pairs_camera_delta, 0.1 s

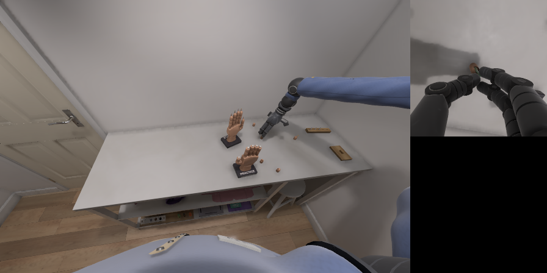R 409 -24 963, -28 69 67, -70 33 -63, 0, tips 0 -8 176, 15 10 178, -15 7 178. Base. Camera 1609, -1 -67 -75

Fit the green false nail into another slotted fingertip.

position x=+0 y=+0 z=+0 thumb thumb_x=+0 thumb_y=-2 thumb_z=+0 index index_x=+0 index_y=+1 index_z=+0 middle middle_x=+0 middle_y=+2 middle_z=+0 | base forward=+0 left=+0 turn_left=+0.0
